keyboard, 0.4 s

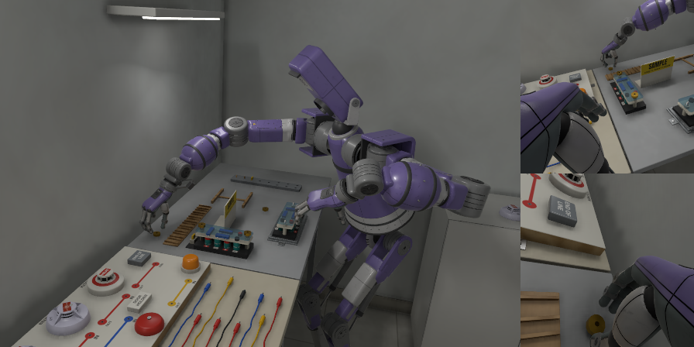R -333 728 1373, 0 100 -1, -75 0 -67, 34, tips 15 22 125, 24 72 126, 6 71 126, -10 40 66. L 196 520 1077, 10 91 41, 97 0 -25, 96, tips 15 12 123, 21 -106 124, 4 -106 125, -13 -107 122. Base. Camera 1582, 2 35 94, 100 -5 0

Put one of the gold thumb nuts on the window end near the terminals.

R> f15 x1
